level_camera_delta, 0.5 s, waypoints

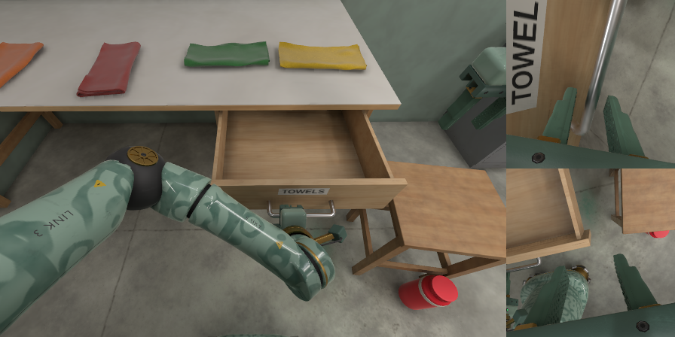R 364 276 299, 0 100 9, 100 0 1, 49. L 78 531 236, -1 69 73, 1 73 -69, 31. Base. Head 0 54. Camera 1227, 0 81 58, 100 0 0

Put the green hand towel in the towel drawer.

R480502501503500500500 L480447472490488490500 B500500500 E500501
